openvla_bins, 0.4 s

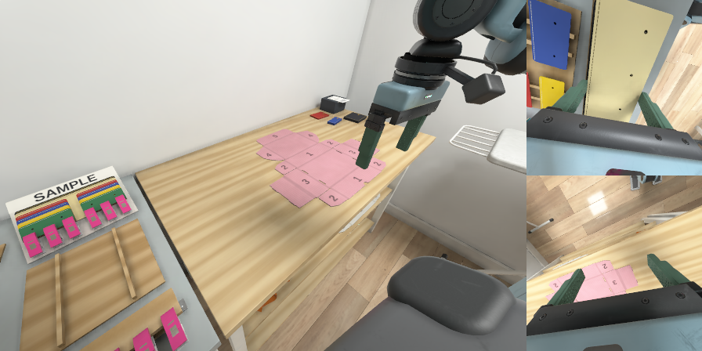R 227 -44 371, 0 78 62, -87 31 -39, 110. L -504 372 141, 1 79 62, 65 47 -60, 89. Base. Camera 468, 0 -78 -62

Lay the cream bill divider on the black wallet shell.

128 128 128 128 128 128 255 129 130 129 128 128 128 201 128 128 128
